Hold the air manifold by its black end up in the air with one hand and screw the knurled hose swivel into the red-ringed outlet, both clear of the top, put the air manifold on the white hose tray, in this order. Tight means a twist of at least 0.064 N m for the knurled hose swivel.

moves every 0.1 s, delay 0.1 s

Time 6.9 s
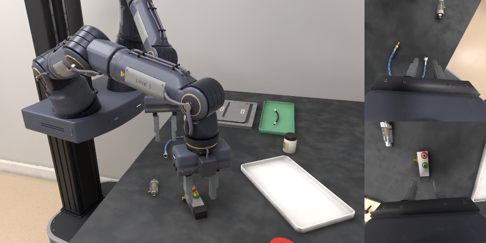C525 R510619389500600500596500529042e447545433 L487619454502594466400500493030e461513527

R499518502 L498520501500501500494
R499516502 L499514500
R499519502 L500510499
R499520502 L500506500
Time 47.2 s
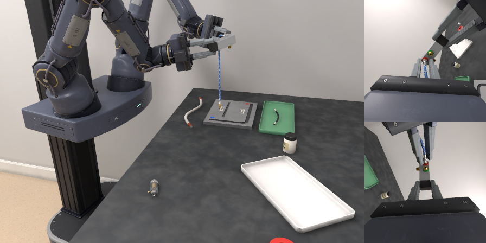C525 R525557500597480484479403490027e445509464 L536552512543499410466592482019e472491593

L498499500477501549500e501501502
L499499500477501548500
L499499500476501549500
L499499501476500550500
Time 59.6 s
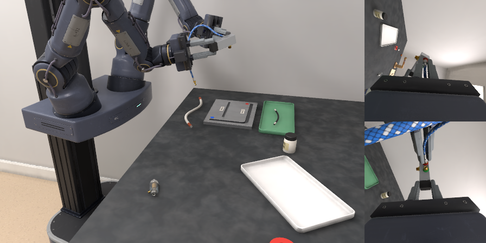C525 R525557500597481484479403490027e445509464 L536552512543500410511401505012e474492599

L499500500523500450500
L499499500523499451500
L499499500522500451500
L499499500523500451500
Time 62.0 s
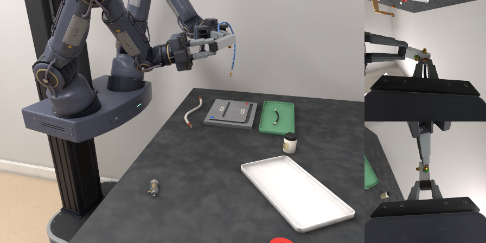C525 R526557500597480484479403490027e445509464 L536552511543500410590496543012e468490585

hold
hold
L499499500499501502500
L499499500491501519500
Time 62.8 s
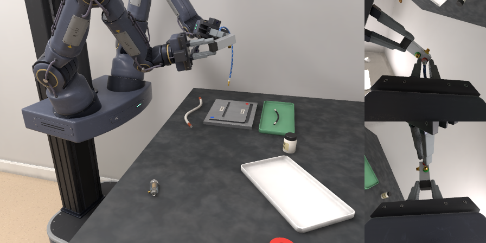C525 R525557500597480484479403490027e445509464 L536552512543500410576555536019e470490588

L499500500476500550500
L499500501476500550500
L499499500477501549500
L499499500477501549500
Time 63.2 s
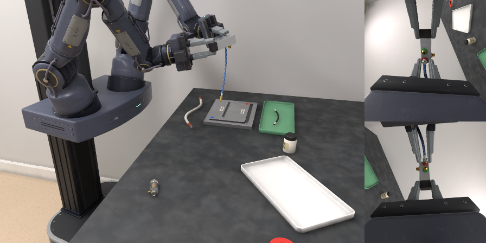C525 R525557500597480484479403490027e445509464 L536552512543499410523597511019e471490591

L499499501477500548500
L498499501477500550500
L499499500477500550500
L499499500477500549500
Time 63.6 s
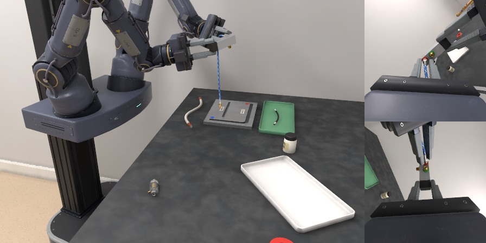C525 R525557500597480484479403490027e445509464 L536552512543500410444578473019e472491595

L499499500476500550500
L498499500476500548500
L499499500476500549500
L499499500477501550500e500501501
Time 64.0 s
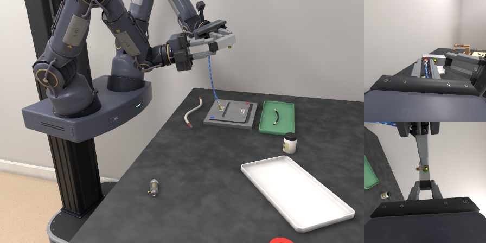C525 R525557500597480484479403490027e445509464 L536552512543499410410506457019e473492596

L499499500477501549500
L498499500477500548500
L499499501477500549500
L499499501477500550500
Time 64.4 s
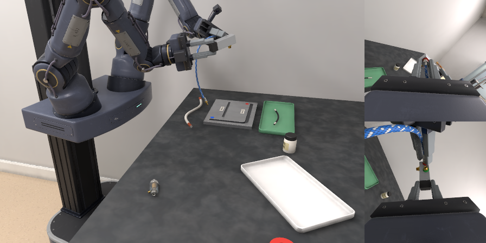C525 R525557500597480484479403490027e445509464 L536552512543499410434431469019e473492597

L499500500477500550500
L498500500477500549500
L499499500477500549500
L499499500477500548500
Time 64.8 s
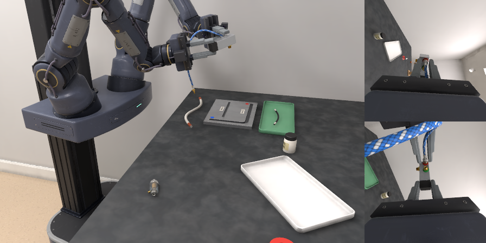C525 R525557500597480484479403490027e445509464 L536552512543500410493400497019e474492599

L499499500477500549500
L499500500477501549500
L499499500478501548500
L498499500486500531500
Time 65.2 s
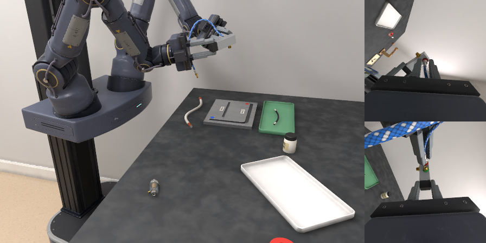C525 R525557500597480484479403490027e445509464 L536552512543499410568434532019e475493601

L498499500495500510500
hold
L499499500500500500500
hold
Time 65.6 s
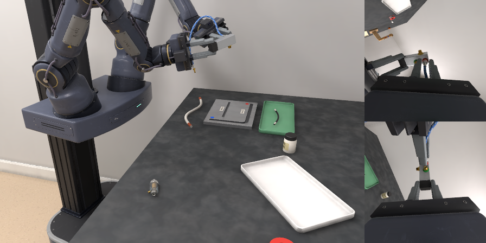C525 R525557500597480484479403490027e445509464 L536552512543500410579451537019e475493601

hold
hold
hold
hold
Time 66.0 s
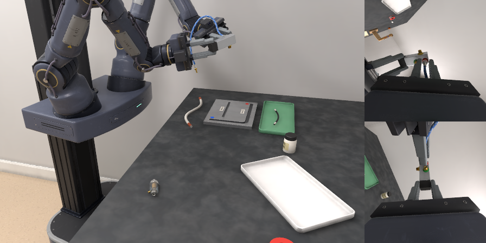C525 R525557500597480484479403490027e445509464 L536552512543500410579451537019e475493601

hold
hold
hold
L499499500500500500481
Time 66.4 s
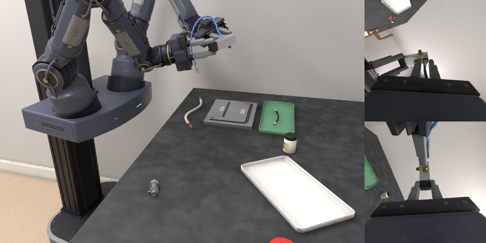C525 R525557500597480484479403490027e445509464 L536552512543500410579451537019e475493601

hold
hold
hold
L499499501
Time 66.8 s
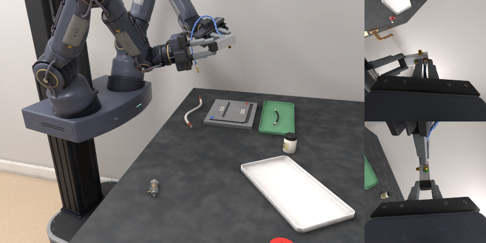C525 R525557500597480484479403490027e445509464 L536552512543500410579451537012e475493601

hold
L499500501503500494500
L499500500512500475500
L499500500519500458500
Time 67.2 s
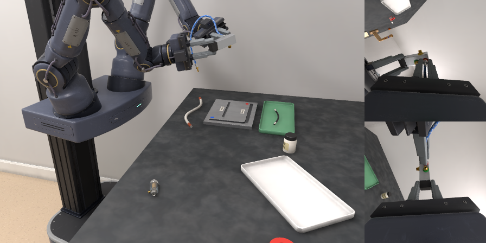C525 R525557500597480485479403490027e445509464 L536552512543500410577447536012e475493601

L499499500522500452500
L499499501523499450500e498498494
L498499501523499450500
L498500500524500450500
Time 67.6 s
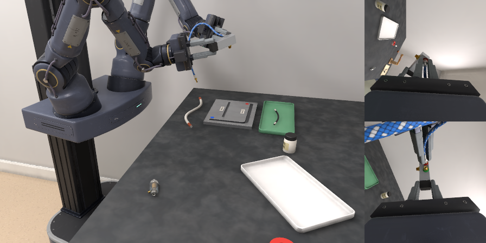C525 R525557500597480485479403490027e445509464 L536552512543500410523403512012e474493599

L499500500523500451500
L499500500523500450500
L499499500523500451500
L499499501523500451500
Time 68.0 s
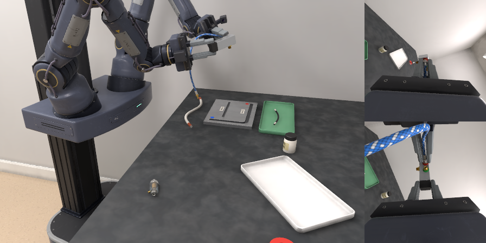C525 R525557500597481485479403490027e445509464 L536552512543500410444422474012e473492598

L499499501523500450500
L499500501523500450500
L499500500523500451500
L499500500524499450500e498498492
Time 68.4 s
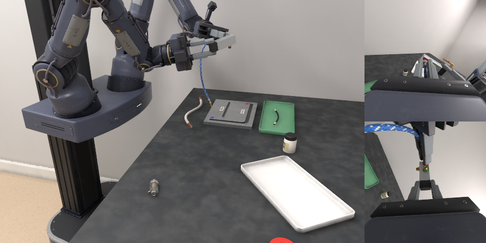C525 R526557500597481485479403490027e445509464 L536552512543499410411482458012e473492597

L499500501524499450500
L499500501523500450500
L499500501523500451500
L500500500524500450500
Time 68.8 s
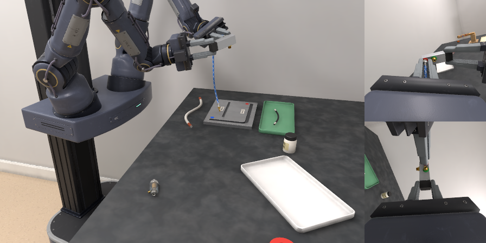C525 R526557500597481485479403490027e445508464 L536552512543499410435569469012e472491594

L499500501524499450500
L499500501523499451500
L499500501523500451500
L500499500521500457500
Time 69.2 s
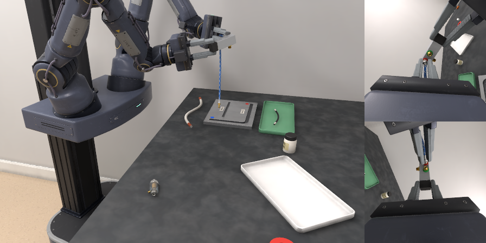C525 R525557500597481485479403490027e445509464 L536552512543499410501600500012e471491591

L499499500512500475500
L498500501504500492500
hold
hold
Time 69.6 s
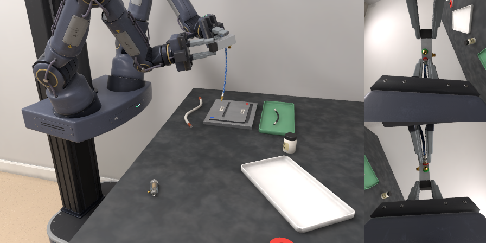C525 R525557500597481485479403490027e445509464 L536552512543500410533593515012e471490591

hold
hold
hold
hold
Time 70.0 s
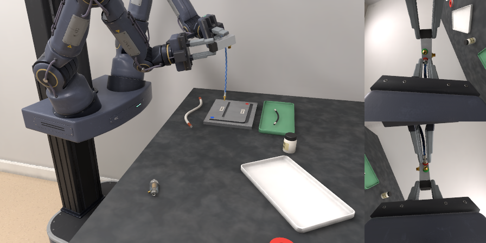C525 R525557500597481485479403490027e445509464 L536552512543499410532593515012e471490591

hold
L499500500504500492500e498500495
L499500500508500484500
L499499500509500481500
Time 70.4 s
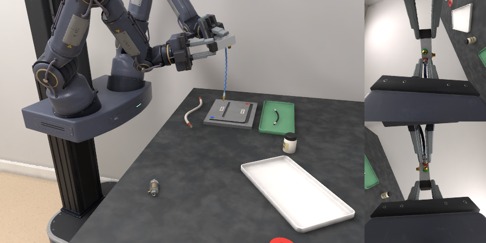C525 R525557500597481485479403490027e445509464 L536552511543500410540590518012e470490590

L499499501508500482500
L499500501505499489500
hold
L499500501501500499500
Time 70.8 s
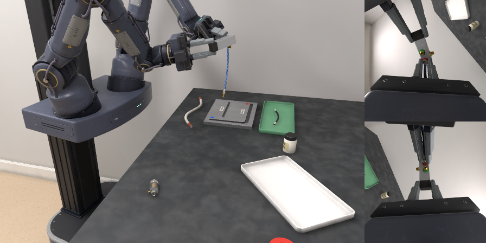C525 R525557500597481485479403490027e445509464 L536552512543499410557578526012e470490589

hold
hold
hold
hold
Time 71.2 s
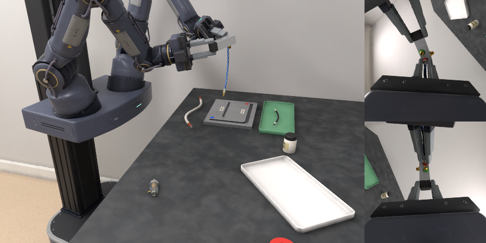C525 R525557500597481485479403490027e445509464 L536552512543499410557578526012e470490589

L499500500500500500518
hold
L499499501
hold
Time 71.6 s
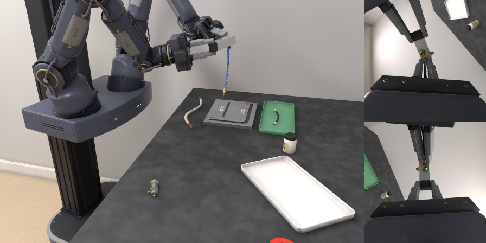C525 R525557500597481484479403490027e445509464 L536552511543499410557578526017e470490589

hold
hold
hold
hold
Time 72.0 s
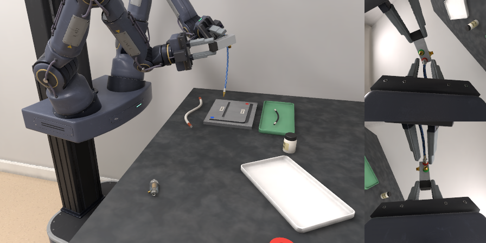C525 R525557500597480484479403490027e445509464 L536552512543499410557578526030e470490589

hold
hold
R499499499 L498499502500500500510
R500499496502501499500 L496500506
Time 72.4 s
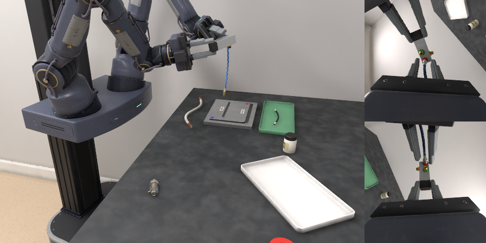C525 R525557500597480484479403490027e445509464 L536552512543499410557578526030e470490589

R502498492504502499500 L494500511
R506498485508503500500 L492499516
R509497479512505500500 L490498520
R510497473514506499500 L491496522
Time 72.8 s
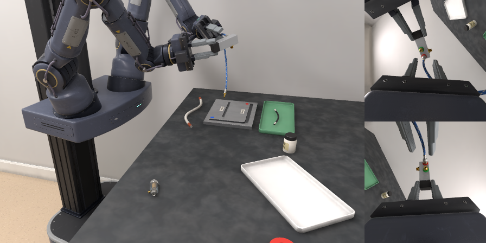C525 R528556495596482479478404482027e444509462 L534552517543499410557578526040e468490596

R512497470515507499500 L493493524
R512498470516507499500 L497489525
R512498469517507499500 L500485527
R512498469517507500500 L501482528
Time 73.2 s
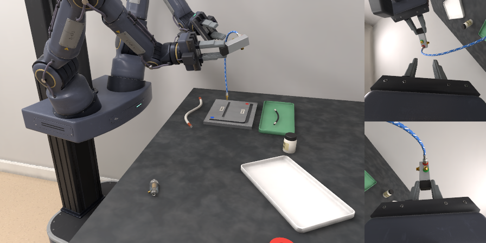C525 R534556482593488465475411462027e441511457 L532549528543499410557578526040e461491611

R512497470516507500500 L502480528
R512497470516507499500 L503480528
R512498469516507499500 L503481527
R512498469516507499500 L502482524
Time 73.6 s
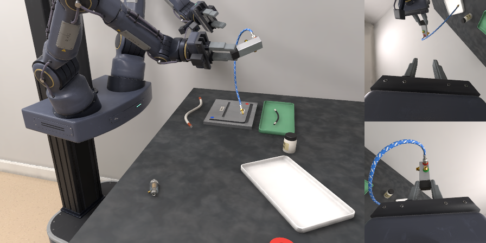C525 R539555470589497455470421446027e439511454 L533542539543499410557578526040e453495622

R511498470516507499500 L501485520
R511498470516507499500 L500489514
R512498470516507499500 L500493508
R512498471516507499500 Le498503506
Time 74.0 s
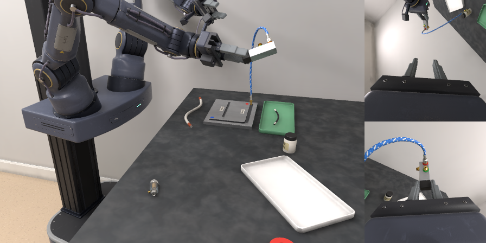C525 R545555455583511445462439431027e437513450 L534535548543499410557578526040e446498630

R511498471516507500500
R511498472516507500500
R512498471516507499500
R512499471516507499500
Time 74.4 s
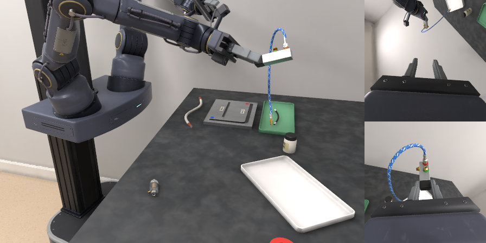C525 R551555442576526441454458422027e438516448 L534535549543499410557578526040e446499631

R511498471516507499500
R511498471516507499500
R511498472516507499500
R511498472516507499500
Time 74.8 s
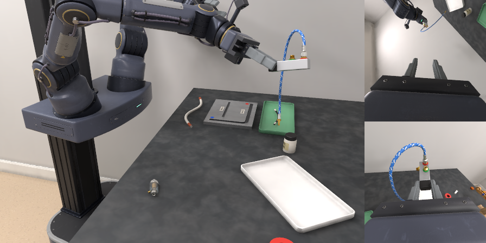C525 R556555430571538441446475419027e440518446 L534535549543499410557578526040e446499631

R511499474515506499500
R510505477513506499500
R508513481511505499500
R505525488507503499500
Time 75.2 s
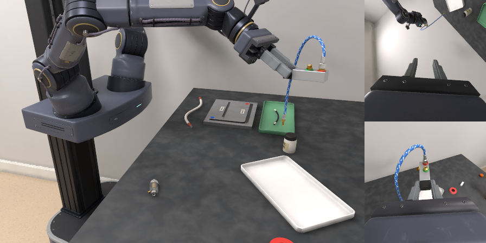C525 R562556419565552445438495422027e445525444 L534535549543499410557578526040e446499631

R502535492504502499500
R500544497
R499549499
R499550500
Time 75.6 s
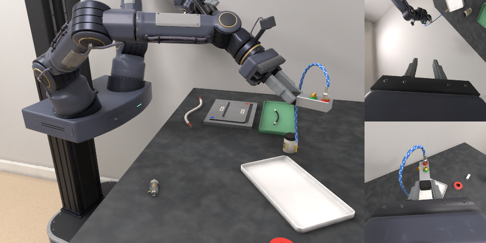C525 R564574415564556447435501424027e449533441 L534535548543499410557578526040e446499631

R499548500
R499543501
R498537501e507519495
R498524500e505515496
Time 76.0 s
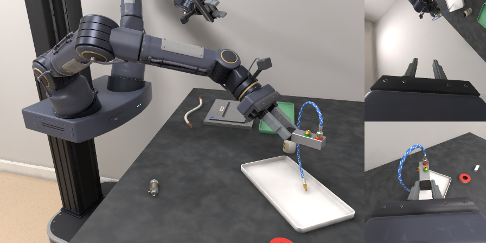C525 R564595415564555447435501424027e452541439 L534535548543499410557578526040e446499631

R499514500
R499505501
hold
hold
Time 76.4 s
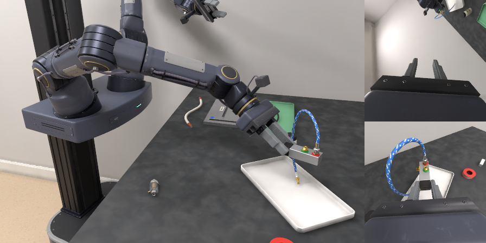C525 R564601415564556447435501424027e452543438 L534535549543499410557578526040e446499631

hold
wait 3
L498498500
hold
hold
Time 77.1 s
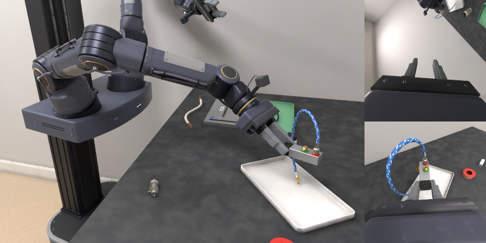C525 R564601415564556447435501424027e452543438 L534535548543499410557578526040e446499632

R499500500
R498508496
R497517491
R496527486500500500500
R495534483
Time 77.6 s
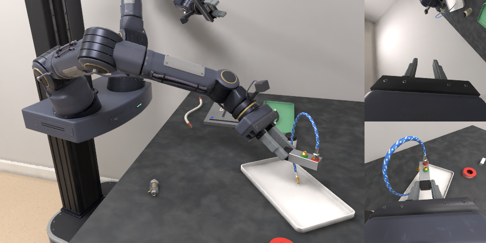C525 R563606412564556447435501424027e453547437 L534535548543499410557578526040e446499632

R495534485500500500500
R496531489
R498522494
R499514499
